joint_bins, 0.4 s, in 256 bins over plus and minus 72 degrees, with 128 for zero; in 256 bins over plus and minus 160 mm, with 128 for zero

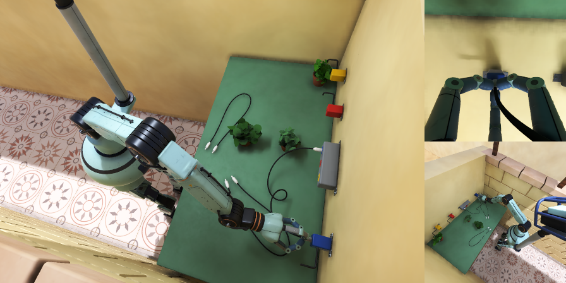R joints 18 58 82 -26 -40 -45, 781 -185 149, 96 -2 -29, 15 88 45, 8, tips 0 -12 132, 11 5 133, -11 6 131. Torso joints 314. Base. Camera 651 -341 1043, -26 42 -87, 95 28 -15

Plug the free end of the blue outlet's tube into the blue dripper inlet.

128 127 131 128 127 127 0 128 119 136 141 135 141 116 135 140 128 128 128 128
